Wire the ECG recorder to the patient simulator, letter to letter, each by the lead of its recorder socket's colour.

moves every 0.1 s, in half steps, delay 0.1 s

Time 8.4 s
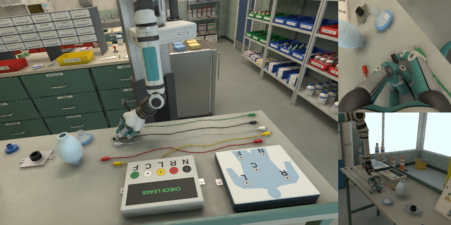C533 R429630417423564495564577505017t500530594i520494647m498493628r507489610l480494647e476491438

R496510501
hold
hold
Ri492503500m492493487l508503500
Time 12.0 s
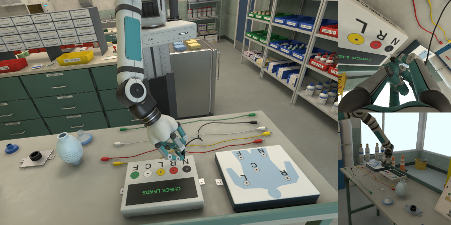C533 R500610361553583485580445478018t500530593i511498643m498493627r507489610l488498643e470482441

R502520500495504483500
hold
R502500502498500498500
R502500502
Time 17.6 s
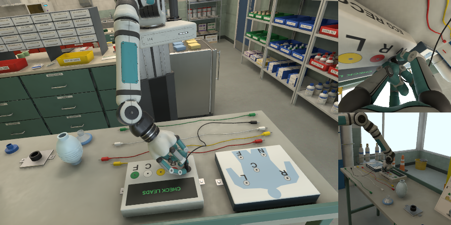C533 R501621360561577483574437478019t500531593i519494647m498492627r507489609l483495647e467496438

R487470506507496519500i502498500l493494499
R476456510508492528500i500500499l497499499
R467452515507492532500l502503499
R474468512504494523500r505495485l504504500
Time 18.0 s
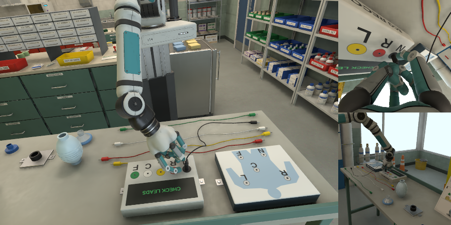C533 R497615361548587489584450479019t500530593i520493647m498492627r507489609l476490646e470485440

hold
Rl503502501
R498498502
R482488509502498511500
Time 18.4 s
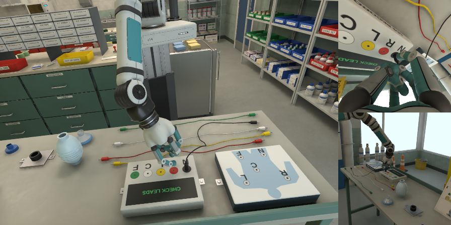C533 R494612362542590491588457479019t500531593i520493647m498492627r507489609l479493646e470484440

R461478516504494523500
R448476522507492532500
R441482527508492536500
R436488528506492537500
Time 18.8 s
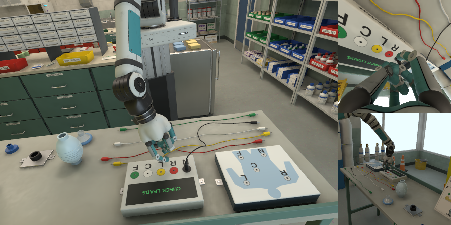C533 R486609365529595495594470482019t500531594i520493647m498492626r507489609l480494647e470479442

R436496530506490537500
R436500530506490537500
R436502528504492537500
R436506530504492537500
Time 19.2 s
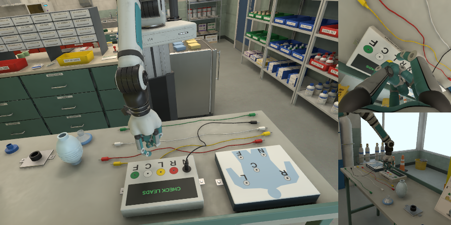C533 R470608371500600501599500488019t500531593i520493647m498492626r507489609l480494647e472474444

R436510532504490539500
R436512532504490539500
R436514530502492539500
R436518532502492537500
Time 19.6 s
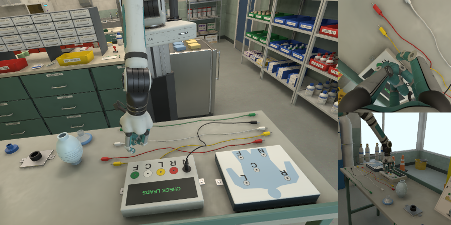C533 R455611377473596502596528495019t500531593i520493647m498491626r507488609l480494647e473474444

R436520530500490536500
R436524530500490538500
R436528528500492538500
R445534525500492538500
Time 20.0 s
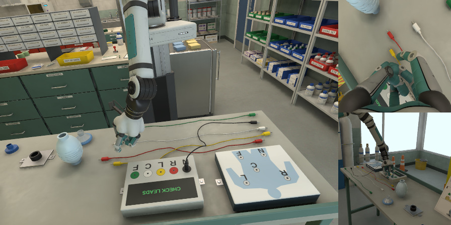C533 R441615383448585500585552501019t500531592i520493647m498491626r507489609l480494647e473479442

R454538519498490538500
R469536513496490536500
R485534508497492530500
R493522505499496520500
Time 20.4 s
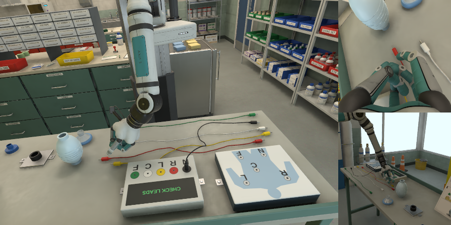C533 R432622386428569494569572505019t500531593i520493647m498491626r507488609l481494647e476491438

hold
hold
hold
R488510502500496500500
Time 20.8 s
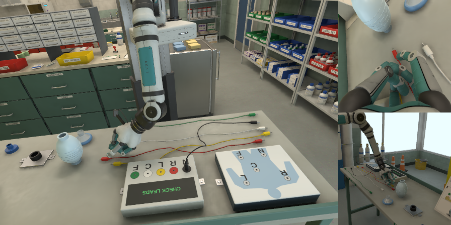C533 R431624386424564493564576506019t500531592i520493647m498491626r507489609l481494647e477493438

R473522502500494500500
R467530501500494500500
R471532501498494500500
R482528501498494500500
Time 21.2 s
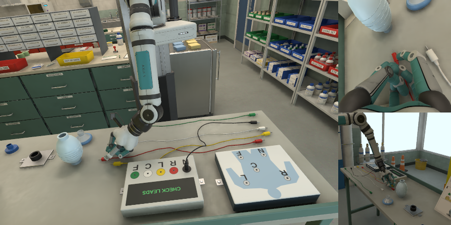C533 R427628386424564491564576508019t500531593i520493647m498491626r507489609l481494647e474497437

R489520502500494500500
R495510503
R498502502
Rl500500499
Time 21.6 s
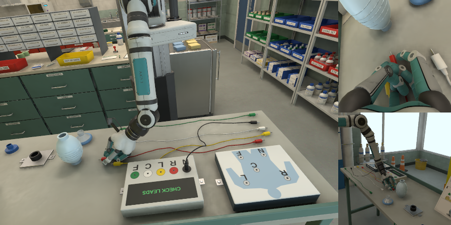C533 R424633386424564488564577510019t500531593i520493647m498491626r507488609l481493647e472500437

Rl500501499
hold
Ri492503500l508503500
Rl500500501
Ri483506490l508503499
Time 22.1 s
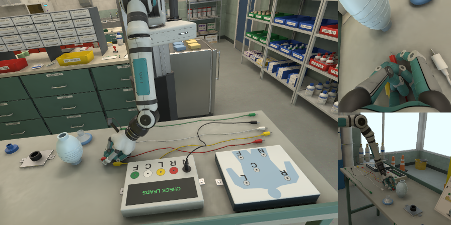C533 R424633386424564488564577510020t500531593i517494647m498491626r507488609l483494647e472500437

Rl517506490
R500500502i490504492
Ri495500497l515507490
Ri493499497
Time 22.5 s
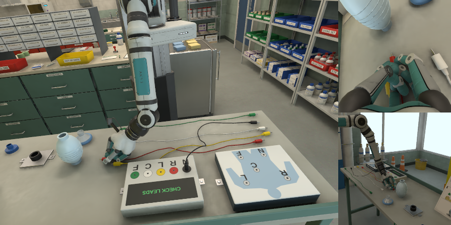C533 R424633386424564488564577510020t500531593i510498643m498491626r507488609l487495646e472500437

Rl512506492
hold
Ri492499496
hold
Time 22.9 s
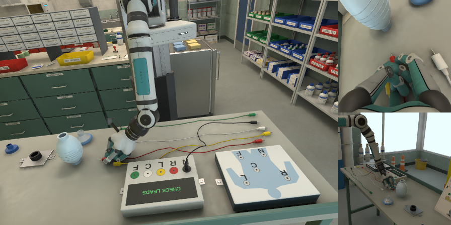C533 R424633386424564488564577510020t500531592i511497643m498491626r507488609l487496645e472500437

hold
R508482503502500490500
R516462503504500478500
R527444496503502470500
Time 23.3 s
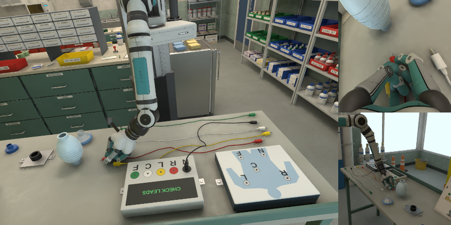C533 R425631386428568488567573511020t500531593i511497643m498491626r507488609l487499645e471494438

R540440493504502464500
R551440486504502462500
R556444481504502462500
R559450477504502462500
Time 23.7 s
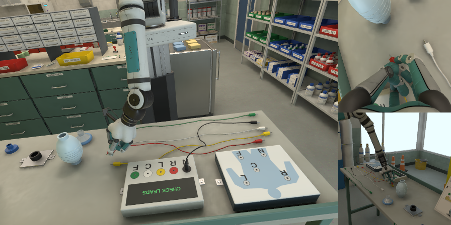C533 R433621384444583491582556511020t500531592i511497643m498491626r507488609l487500644e470481441

R561452474504502462500
R564454472504502462500
R565458473502502462500
R564462470502502462500
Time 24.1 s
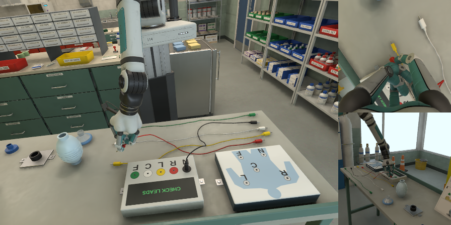C533 R449610378472596494595529511020t500531593i511497643m498491626r507488609l487500644e470470446

R564462470502502462500
R566466471502502462500
R568468471502502462500
R568472469502502462500
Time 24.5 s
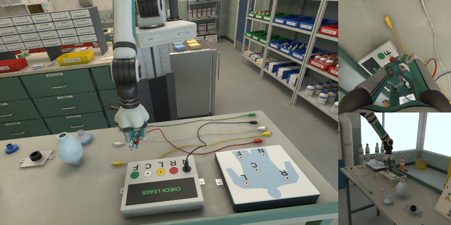C533 R464603371498600496600502510020t500531592i511497643m498491626r507488609l487500644e469468446

R568476469503502460500
R570486469503502460500
R570496469500502462500
R565518473500502462500
